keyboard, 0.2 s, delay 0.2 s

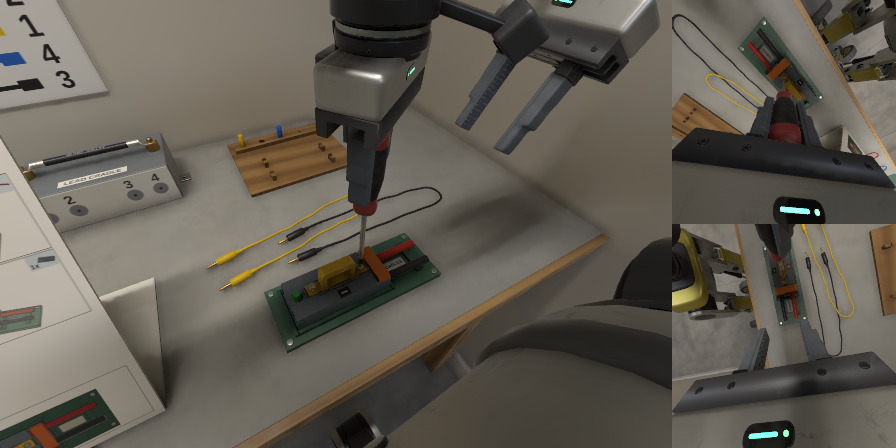R 160 153 279, -42 88 -21, -45 0 89, 44. L 31 181 226, 0 100 0, -45 0 -89, 29. Base. Head -30 47. Camera 375, 0 73 68, 100 0 0

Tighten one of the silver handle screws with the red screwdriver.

L> f2 e17 x29
